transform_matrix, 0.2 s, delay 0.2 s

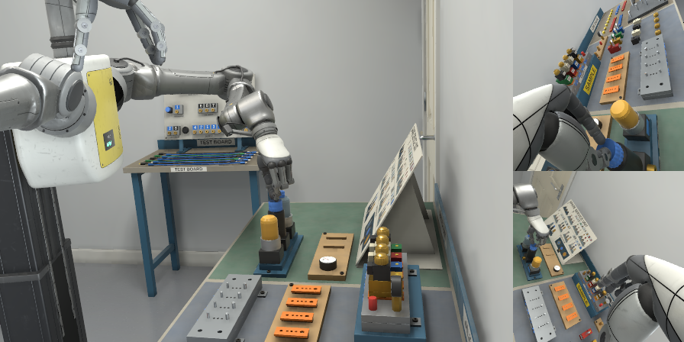R 261 -422 522, 0 0 -100, 94 34 0, 104, tips 9 -10 133, 25 112 135, 7 113 135, -11 113 131. L 502 -18 161, 3 0 -100, -34 94 -1, 0, tips 17 -39 132, 18 -61 133, 7 -47 80, -11 -44 70. Base. Camera 464 -1282 535, 0 97 -24, 100 -2 -8
right matrix: -0.342 0.940 0.000 0.261 0.940 0.342 0.001 -0.422 0.000 0.001 -1.000 0.522; gripper: 0.104; thumb: 0.009 -0.010 0.133; index: 0.025 0.112 0.135; middle: 0.007 0.113 0.135; ring: -0.011 0.113 0.131
left matrix: -0.940 -0.339 0.028 0.502 -0.339 0.941 -0.003 -0.018 -0.025 -0.012 -1.000 0.161; gripper: 0.000; thumb: 0.017 -0.039 0.132; index: 0.018 -0.061 0.133; middle: 0.007 -0.047 0.080; ring: -0.011 -0.044 0.070
base: 0.000 0.000 0.000

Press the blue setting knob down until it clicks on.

right matrix: -0.342 0.940 -0.002 0.264 0.940 0.342 0.000 -0.422 0.001 -0.002 -1.000 0.522
left matrix: -0.939 -0.342 0.020 0.502 -0.342 0.940 0.000 -0.016 -0.019 -0.007 -1.000 0.148; thumb: 0.016 -0.038 0.133; index: 0.018 -0.064 0.134; middle: 0.007 -0.047 0.078; ring: -0.011 -0.044 0.069
